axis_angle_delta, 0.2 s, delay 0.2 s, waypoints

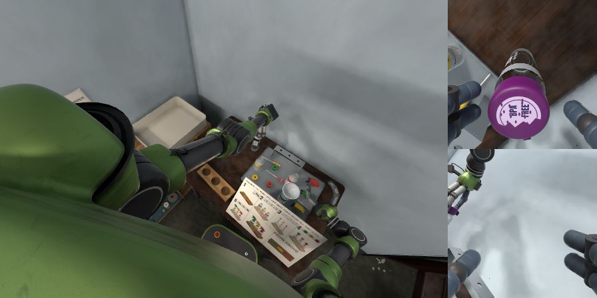R 543 -233 277, 78 56 27, 28 -71 65, 76, tips 0 -47 145, 12 46 147, -12 46 146. L 761 159 212, 0 -2 -100, 86 51 0, 76, tips 0 47 146, 12 -45 146, -12 -45 146. Base. Camera 94 33 1043, 45 26 -86, 50 -87 0

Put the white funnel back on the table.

right position: 0.0 -0.1 0.0; rotation: 0.97 0.17 -0.16 0.2; gripper: 7.6; thumb: 0.0 0.0 0.0; index: 0.0 0.0 -0.1; middle: 0.0 0.0 0.0
left position: -0.1 -0.1 0.1; gripper: 7.5; thumb: 0.0 0.0 -0.1; index: 0.0 0.0 0.0; middle: 0.0 0.0 0.0
